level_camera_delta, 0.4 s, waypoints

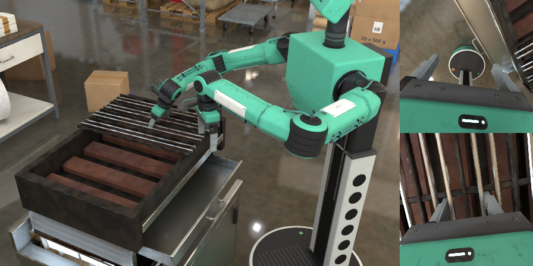R -199 1008 1714, -39 90 17, 41 1 91, 65. L 29 808 1277, 0 100 0, -32 0 95, 110. Camera 2017, 0 52 85, 100 -1 0

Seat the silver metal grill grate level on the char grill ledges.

R505496507502503503485 L501499500500500500500
